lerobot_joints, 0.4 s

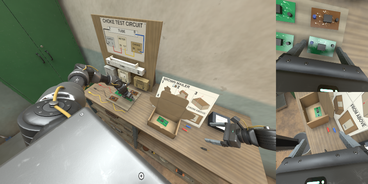R joints 65 42 -71 95 -62 8 49, 536 -159 198, 3 64 -77, 100 -4 0, 110. L joints 65 59 -104 81 -32 -15 110, 544 500 28, 38 2 -93, 5 -100 0, 103. Torso joints 873. Base. Camera 113 50 750, 55 43 -72, 62 -79 0
{"right_j1.pos": 64.8, "right_j2.pos": 42.2, "right_j3.pos": -71.2, "right_j4.pos": 94.6, "right_j5.pos": -62.0, "right_j6.pos": 7.8, "right_j7.pos": 49.4, "right_grip.pos": 100, "left_j1.pos": 64.5, "left_j2.pos": 59.0, "left_j3.pos": -103.9, "left_j4.pos": 80.7, "left_j5.pos": -31.6, "left_j6.pos": -15.3, "left_j7.pos": 109.7, "left_grip.pos": 93, "t1.pos": 873.0, "forward.pos": 0.0, "left.pos": 0.0, "turn_left.pos": 0.0}

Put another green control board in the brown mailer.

{"right_j1.pos": 64.8, "right_j2.pos": 42.2, "right_j3.pos": -71.2, "right_j4.pos": 94.6, "right_j5.pos": -62.0, "right_j6.pos": 7.8, "right_j7.pos": 49.4, "right_grip.pos": 100, "left_j1.pos": 64.5, "left_j2.pos": 59.0, "left_j3.pos": -103.9, "left_j4.pos": 80.7, "left_j5.pos": -31.6, "left_j6.pos": -15.3, "left_j7.pos": 109.7, "left_grip.pos": 73, "t1.pos": 873.0, "forward.pos": 0.0, "left.pos": 0.0, "turn_left.pos": 0.0}
